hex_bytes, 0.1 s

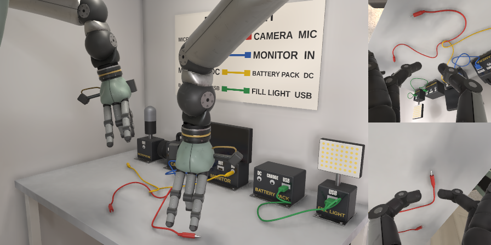R 25 316 684, 0 100 5, -29 5 -96, 26, tips 0 -23 129, 23 103 129, 0 21 131, -23 103 128. L -144 200 859, 26 97 0, 4 -1 100, 29, tips 0 24 145, 23 -97 134, 0 -22 147, -23 -102 129. Base. Camera 395, 0 20 98, 100 0 0

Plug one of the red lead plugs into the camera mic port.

7EE80F8A27DF8037A2CC0800800800800800800800800800800800800800800800800800800C53800800800800800800800800800800800800800800800
